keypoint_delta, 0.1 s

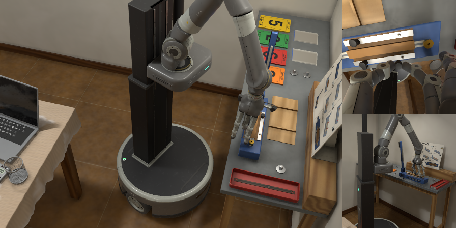R 375 1386 1218, -1 100 1, -45 0 -89, 13, tips 0 -20 175, 30 97 175, 0 16 177, -30 96 176. Base. Camera 1495, 2 74 67, 100 -2 0

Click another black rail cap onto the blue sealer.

R501503490495500487506500509t500510496i500497501m500483493r500499501 B500500500
